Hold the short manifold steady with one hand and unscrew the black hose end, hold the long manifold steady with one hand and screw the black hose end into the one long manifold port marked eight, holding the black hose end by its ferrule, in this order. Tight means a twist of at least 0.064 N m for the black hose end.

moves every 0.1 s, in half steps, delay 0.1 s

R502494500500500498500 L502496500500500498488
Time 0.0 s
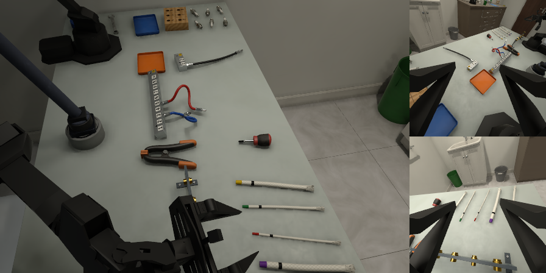C549 R519620300581542541541510409066 L432608514566546440441481421066

L509506495504504500500
L519524488508510503500
L535542480515520506500
L551556476521528506500
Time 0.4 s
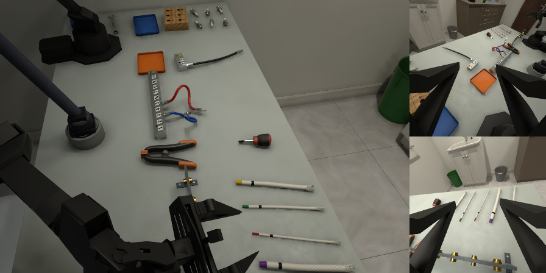C549 R519620300581542541541510409066 L434611512563549439438484423054

L563562473528532505500
L573562474532534506500
L576562472534536506500
L576560470534536506500
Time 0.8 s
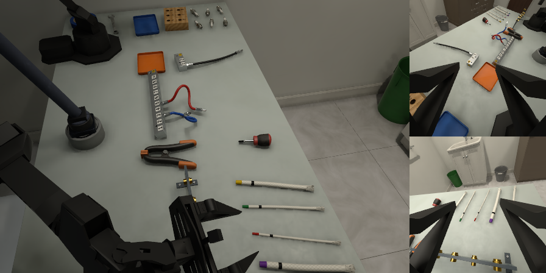C549 R519620300581542541541510409066 L444621508549561438426491433054

L574562468534536504500
L574564468534536504500
L576564468532536506500
L578564471531534508500
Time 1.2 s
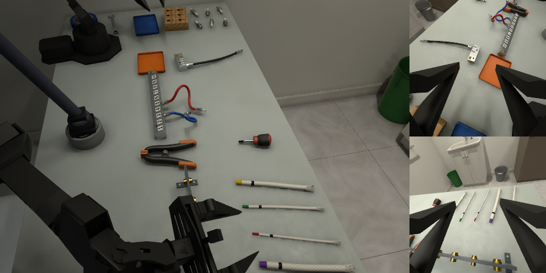C549 R519620300581542541541510409066 L455632503535573441415498448054

L580566469531534508500
L580570465532534506500
L575570460528532503500
L565570459522526501500
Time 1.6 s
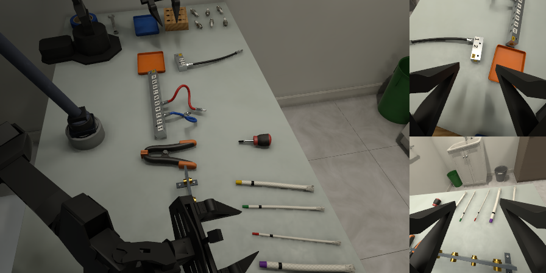C549 R519620300581542541541510409066 L466643498521583449407501464054

L545566459514518502500
L522560462508510503500
L509544473
L502524482500502500500
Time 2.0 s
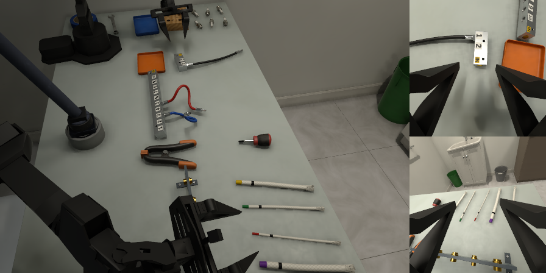C549 R519620300581542541541510409066 L471654493515587453404501471054

hold
hold
hold
L502502496500500500496
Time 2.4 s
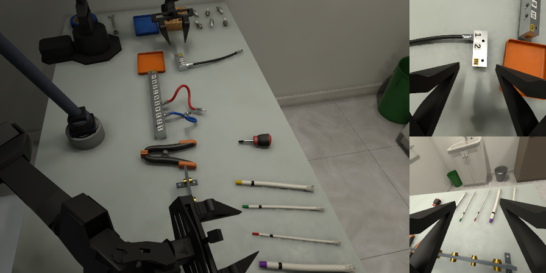C549 R519620300581542541541510409066 L470655492515587452404501471054

L501512488502498500500
L502524480
L502538468504496500500
L503546460504498500500
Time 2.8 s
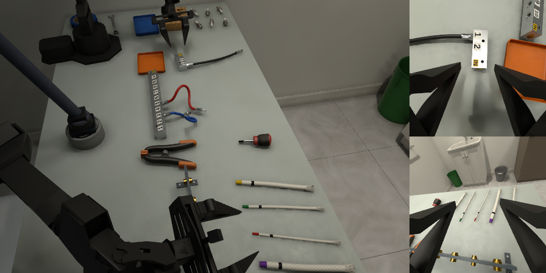C549 R519620300581542541541510409066 L471659489515587454404501470050

L503552458506498499500
L504552464506500499500
L503546476
L502536486502502498500
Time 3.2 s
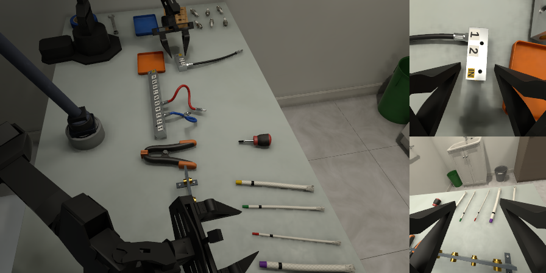C549 R519620300581542541541510409066 L471666484515589456405502470050

hold
L500510496
hold
L500500498500500500460
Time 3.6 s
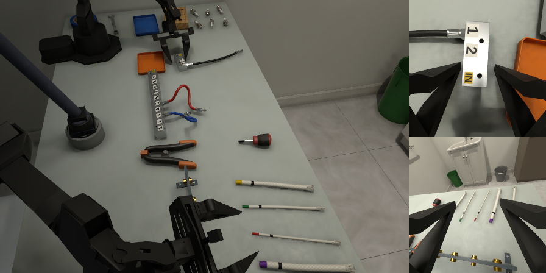C549 R519620300581542541541510409066 L471669484515589457404502471050

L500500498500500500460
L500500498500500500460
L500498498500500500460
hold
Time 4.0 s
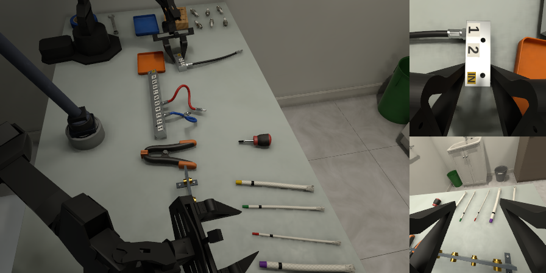C549 R519620300581542541541510409066 L471669484515589457404502471030

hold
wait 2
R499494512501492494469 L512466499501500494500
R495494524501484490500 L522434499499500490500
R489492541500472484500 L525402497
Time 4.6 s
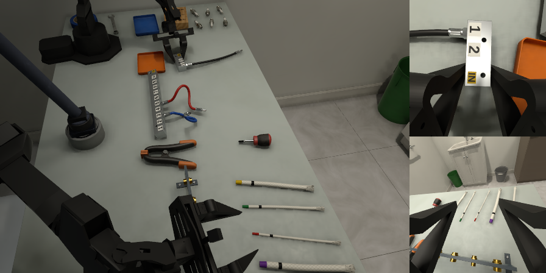C549 R518619302580540545546507411049 L471667484514589457405501470030

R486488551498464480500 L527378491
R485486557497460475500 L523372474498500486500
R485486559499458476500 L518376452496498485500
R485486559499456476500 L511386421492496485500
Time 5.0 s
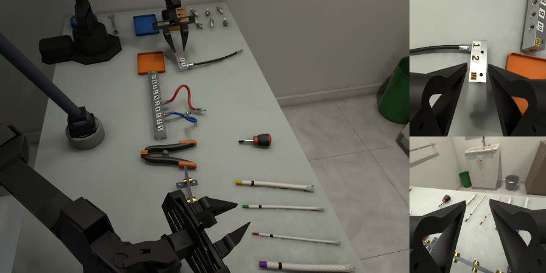C549 R516617309575533558562498421035 L473653481517588456405503469028

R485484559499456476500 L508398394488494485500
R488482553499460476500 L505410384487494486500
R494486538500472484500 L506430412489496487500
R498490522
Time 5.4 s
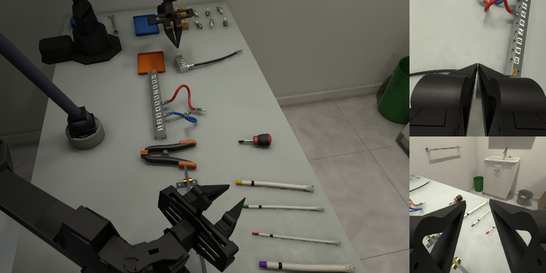C549 R514615318565525572576486437035 L473643466521585452406503465000

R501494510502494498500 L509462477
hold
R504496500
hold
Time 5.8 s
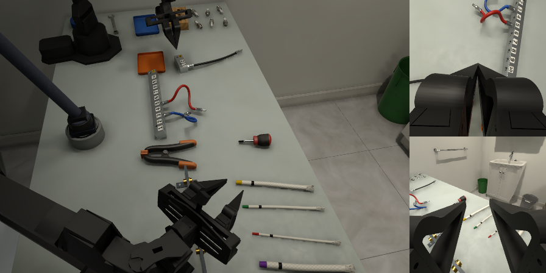C549 R514615319563524574578486439035 L473642464522585452406504465000

hold
R502494500 L504488498498500496500
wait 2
R502494500500500498500
hold
L501490506498498498540
L495492524498498498540
L488504551500498498540
L485522581504498500540
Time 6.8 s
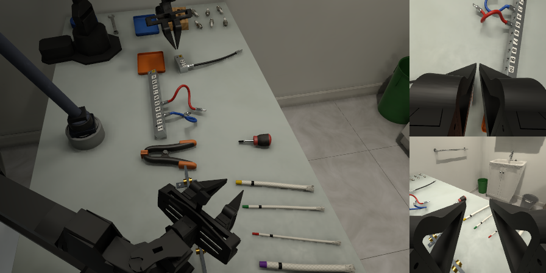C549 R514615319563524574578486439035 L473643465521585452406504465013

L487532597506496501536
L493538600506494501500
L497542582506494499500
L498546554
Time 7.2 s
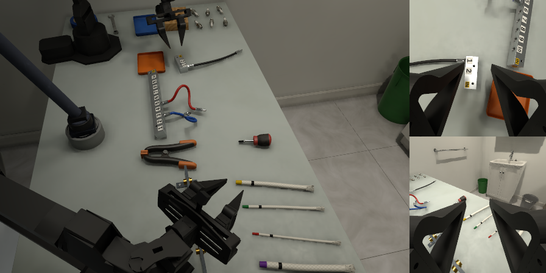C549 R514615319563524574578486439035 L471649480521587455407504465049

L501542528
L501528512
L501514506
hold
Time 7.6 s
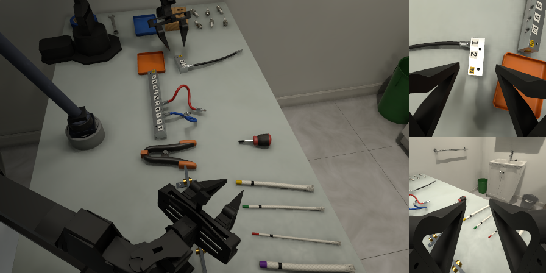C549 R514615319563524574578486439035 L470655484521588457407505464054

hold
hold
L513502493498500498496
L522508486498502496500
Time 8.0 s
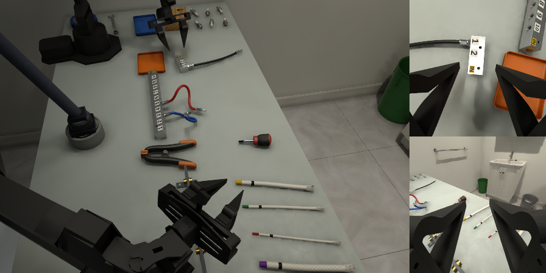C549 R514615319563524574578486439035 L470656484521588457407504463050

L527522479
L529534475500504496500
L527540479500504498500
L520542484500504500500
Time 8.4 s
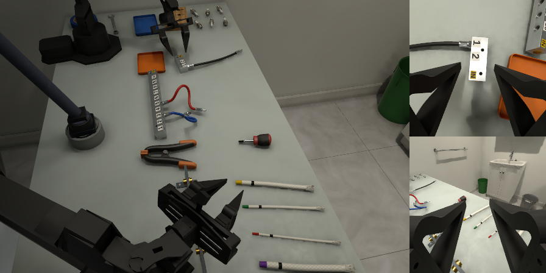C549 R514615319563524574578486439035 L473661482520588456406504465050

L509538491500502502500
L496534496500500504460
L494524497500500502460
L494514497500500502460
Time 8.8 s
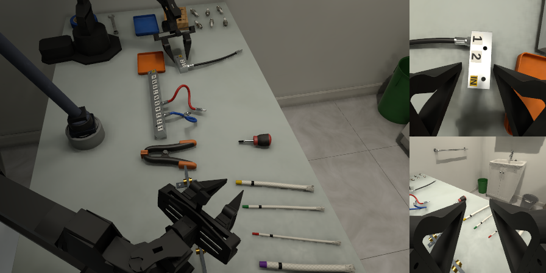C549 R514615319563524574578486439035 L473667481518588456406502466038

L498506498500500500462
hold
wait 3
L513470495499500494500
L525444495497500488500
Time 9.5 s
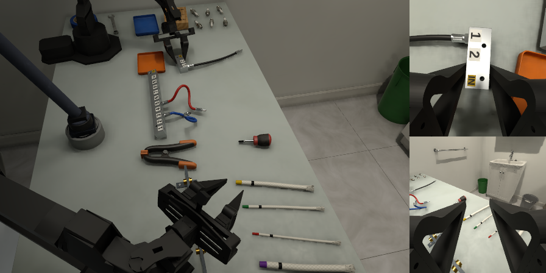C549 R514615319563524574578486439035 L473668481518588456406502466030

L527426495
L527414493
L521414492
L515416490
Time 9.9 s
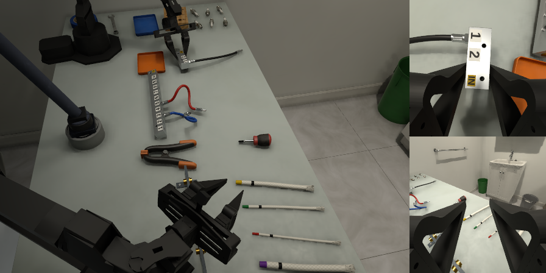C549 R514615319563524574578486439035 L474660480519587455406503465030

L514412483
L512410481
L512414479499502488500
L510422481
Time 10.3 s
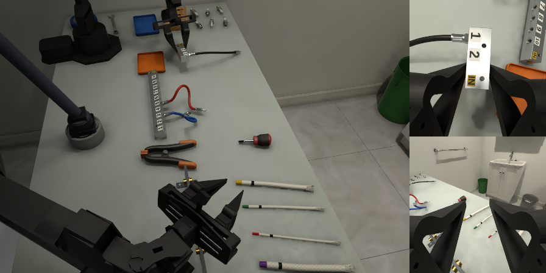C549 R514615319563524574578486439035 L475652478519588456406503465030

L510438485
hold
L511460493497500490500
hold
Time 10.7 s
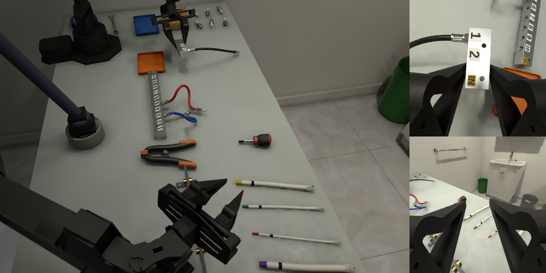C549 R514615319563524574578486439035 L475649477520587456406504466030

L510466497
hold
hold
hold
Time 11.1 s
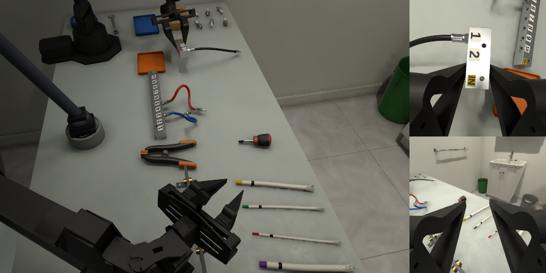C549 R514615319563524574578486439035 L475648477520587455406504466030

hold
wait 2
R501486510499492492500 L513450475497498488500
R498480522498484486500 L517432454494496485500
R496476536496472479500 L517412425492496483500
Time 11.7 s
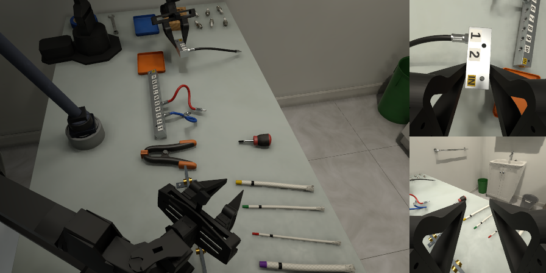C549 R513615320562524575578484440035 L475647476520587455406503465030

R495476546497466475500 L512400409490496483500
R492476551497460473500 L508396394488496483500
R490478555497458473500 L503396386488496485500
R487478557497458473500 L500408379487494486500
